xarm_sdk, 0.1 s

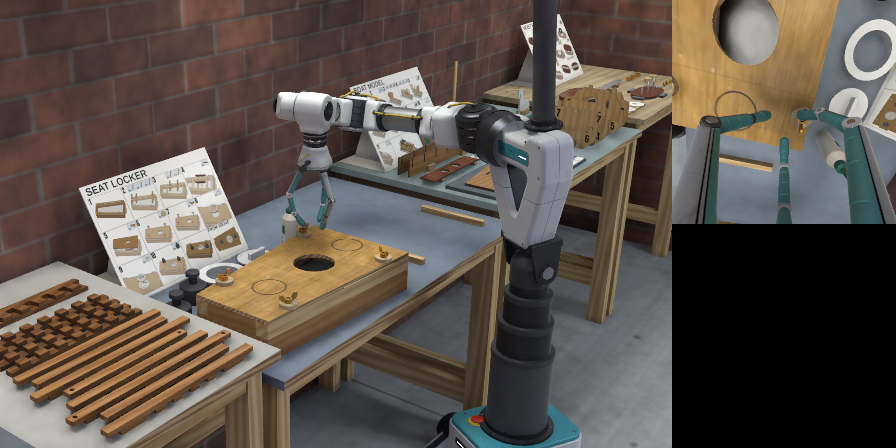R 461 -293 145, 0 -1 -100, 23 -97 0, 45, tips 0 -29 199, 25 15 200, -25 15 199. Base. Camera 1268 1604 971, -38 -84 -37, -91 41 1
arm.set_servo_cartesian([461.5, -292.5, 144.5, 179.8, 0.3, 13.4])
arm.set_gripper_position(221)
arm.move_thumb(0.0, -29.2, 199.4)
arm.move_index(25.1, 14.6, 199.5)
arm.move_middle(-25.0, 15.0, 199.4)
base.move(0.0, 0.0, 0.0)

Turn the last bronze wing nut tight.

arm.set_servo_cartesian([462.2, -310.7, 131.0, 179.8, 0.2, 49.2])
arm.set_gripper_position(220)
arm.move_index(24.8, 14.7, 199.3)
arm.move_middle(-25.0, 14.8, 199.3)
base.move(0.0, 0.1, 0.0)
